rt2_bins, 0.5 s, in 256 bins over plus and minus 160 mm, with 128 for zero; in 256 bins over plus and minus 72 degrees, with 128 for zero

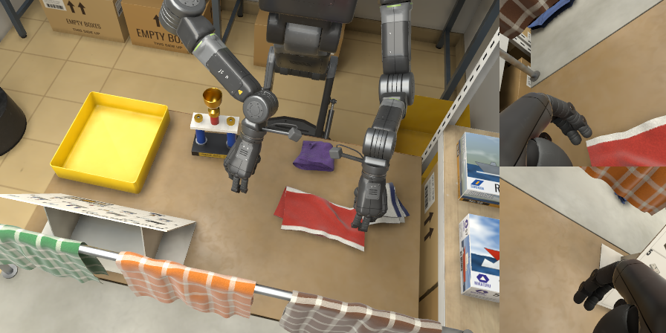R 581 -59 156, -10 -1 -99, 96 -25 -10, 39, tips 15 20 124, 24 74 126, 7 74 125, -10 40 66, -21 39 59. L 595 245 106, -6 -2 -100, -99 -14 7, 38, tips 15 -21 124, 23 -73 125, 6 -73 125, -10 -40 66, -21 -39 59. Base. Camera 1177 70 1173, -53 -11 -84, -22 98 1

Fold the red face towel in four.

0 105 162 103 129 121 145 150 128 128 128 128 128 128 128 128 128 128 128 128 128 128 128 111 127 116 128 125 98 155 128 128 128 128 128 128 128 128 128 128 128 128 128 128 128 128 128 128
